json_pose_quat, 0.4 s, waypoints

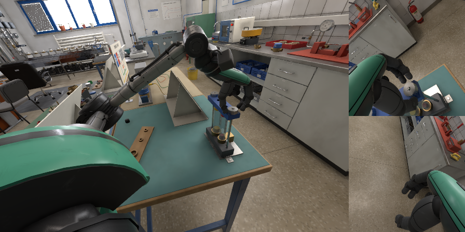R 521 -301 339, -1 0 -100, 86 50 -1, 41, tips 15 19 124, 24 75 125, 6 74 125, -10 40 66, -21 39 59. L 468 224 223, 3 -2 -100, -87 49 -4, 35, tips 15 -22 124, 24 -72 125, 7 -72 125, -10 -40 66, -22 -39 60. Base. Head 49 29. Camera 127 69 449, 49 66 -57, 75 -66 -11
{"right": {"position": [0.521, -0.301, 0.339], "rotation": [0.004, -0.499, -0.867, 0.003], "gripper": 0.041, "thumb": [0.015, 0.019, 0.124], "index": [0.024, 0.075, 0.125], "middle": [0.006, 0.074, 0.125], "ring": [-0.010, 0.040, 0.066], "little": [-0.021, 0.039, 0.059]}, "left": {"position": [0.468, 0.224, 0.223], "rotation": [0.008, -0.505, 0.863, -0.016], "gripper": 0.035, "thumb": [0.015, -0.022, 0.124], "index": [0.024, -0.072, 0.125], "middle": [0.007, -0.072, 0.125], "ring": [-0.010, -0.040, 0.066], "little": [-0.022, -0.039, 0.060]}, "base": [0.000, 0.000, 0.000], "head": [0.856, 0.508]}

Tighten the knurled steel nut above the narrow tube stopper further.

{"right": {"position": [0.521, -0.302, 0.339], "index": [0.024, 0.076, 0.126], "ring": [-0.010, 0.040, 0.065], "little": [-0.021, 0.038, 0.059]}, "left": {"rotation": [0.009, -0.506, 0.862, -0.016], "gripper": 0.020, "thumb": [0.015, -0.031, 0.124], "index": [0.024, -0.063, 0.125], "middle": [0.007, -0.061, 0.125], "little": [-0.021, -0.039, 0.060]}}
